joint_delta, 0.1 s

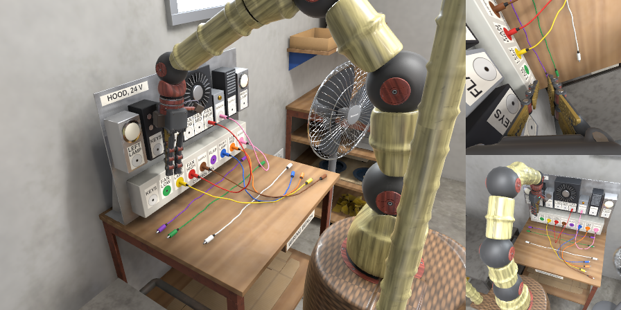R joints -6 7 26 89 9 54 -69, 606 95 190, 6 13 -99, -94 34 -1, 20. Torso joints 169. Camera -63 692 679, 53 -71 -47, -81 -58 -4

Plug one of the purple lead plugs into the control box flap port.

R464530512486500480437500
